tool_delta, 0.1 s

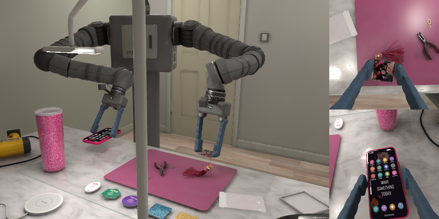R -246 376 1093, -26 79 -55, -90 0 43, 80. L 139 357 859, -13 98 -16, -76 0 65, 49. Camera 446, 0 25 97, 100 0 0

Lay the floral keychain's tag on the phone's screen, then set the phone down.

R525482485513500483490 L535530456498499507496
